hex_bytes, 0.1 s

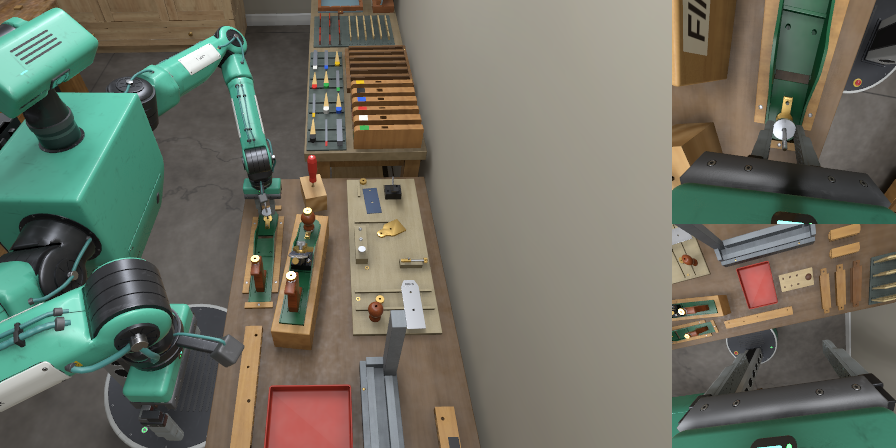R -208 593 230, 0 100 0, -2 0 -100, 110. L -233 1061 979, 0 100 -1, -100 0 -1, 30. Base. Camera 1116, -1 76 65, 100 1 0

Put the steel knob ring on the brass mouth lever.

80080080080080080000080180386C800800800C62800800800
